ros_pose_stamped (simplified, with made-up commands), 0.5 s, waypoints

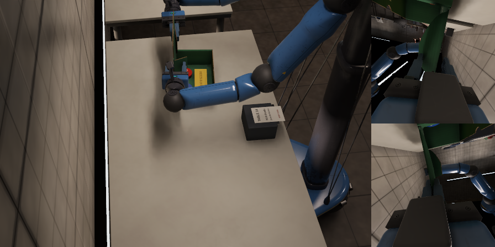R 577 -117 1079, -7 98 -17, -100 -7 2, 8. L 572 57 1079, -3 -98 -17, 100 -2 -1, 49. Base. Camera 544 1410 2299, 0 -66 -75, -100 1 0
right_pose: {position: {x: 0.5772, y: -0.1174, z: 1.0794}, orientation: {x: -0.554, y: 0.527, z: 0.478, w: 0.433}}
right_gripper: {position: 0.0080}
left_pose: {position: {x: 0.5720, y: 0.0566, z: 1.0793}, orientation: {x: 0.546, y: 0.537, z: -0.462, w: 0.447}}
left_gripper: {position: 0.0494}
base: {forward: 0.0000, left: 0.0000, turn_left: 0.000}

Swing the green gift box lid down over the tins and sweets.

right_pose: {position: {x: 0.5758, y: -0.1168, z: 1.0790}, orientation: {x: -0.560, y: 0.524, z: 0.475, w: 0.432}}
right_gripper: {position: 0.0000}
left_pose: {position: {x: 0.5744, y: 0.0546, z: 1.0790}, orientation: {x: 0.554, y: 0.528, z: -0.471, w: 0.438}}
left_gripper: {position: 0.0001}
base: {forward: 0.0001, left: -0.0001, turn_left: 0.000}
